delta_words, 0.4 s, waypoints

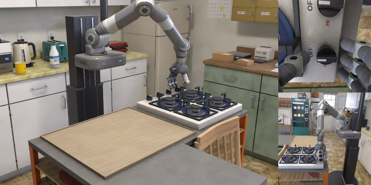R 264 571 1972, -4 100 4, -69 -6 73, 54, tips 0 -39 176, 30 36 178, 0 39 178, -30 36 178. Base. Camera 645, 0 30 96, 100 0 0

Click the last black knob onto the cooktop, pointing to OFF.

R left 1 up 59 tipaway 0 open 26t500486500i500515500m500512500r500515500 B500500500
